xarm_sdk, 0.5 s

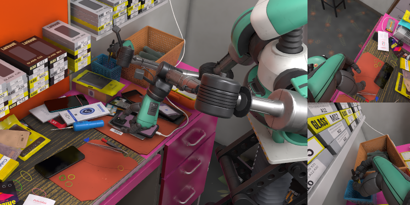R 483 -574 176, 53 -68 -50, -79 -61 -1, 16, tips 15 32 124, 23 63 125, 7 62 125, -10 43 56, -22 42 51. L 494 -39 227, 59 -44 -67, -1 -84 54, 13, tips 15 -27 124, 15 -66 125, 7 -44 75, -10 -40 66, -21 -39 59. Camera 660 1196 1240, -16 -79 -60, -99 14 8
right.set_servo_cartesian([482.6, -574.3, 176.3, -178.6, -59.8, -53.6])
right.set_gripper_position(140)
right.move_thumb(15.0, 31.8, 124.0)
right.move_index(23.5, 63.5, 125.1)
right.move_middle(6.7, 61.9, 125.1)
right.move_ring(-9.9, 43.2, 55.8)
right.move_little(-22.0, 41.8, 50.9)
left.set_servo_cartesian([493.9, -39.2, 227.0, 141.3, -30.2, 21.4])
left.set_gripper_position(116)
left.move_thumb(15.1, -26.9, 124.2)
left.move_index(15.3, -66.0, 125.1)
left.move_middle(6.6, -43.9, 74.6)
left.move_ring(-10.1, -40.3, 65.9)
left.move_little(-21.1, -39.1, 59.4)

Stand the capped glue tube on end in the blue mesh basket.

right.set_servo_cartesian([481.5, -571.4, 115.1, -181.5, -60.3, -51.6])
right.set_gripper_position(9)
right.move_thumb(17.1, 43.1, 120.9)
right.move_index(22.9, 55.8, 122.4)
right.move_middle(6.5, 58.4, 123.8)
right.move_ring(-10.1, 42.6, 56.4)
right.move_little(-21.7, 41.8, 50.8)
left.set_servo_cartesian([494.0, -39.3, 226.9, 141.3, -30.2, 21.4])
left.move_thumb(15.2, -26.3, 124.2)
left.move_index(15.2, -66.3, 125.1)
left.move_ring(-10.2, -40.2, 65.3)
left.move_little(-21.6, -39.1, 59.5)
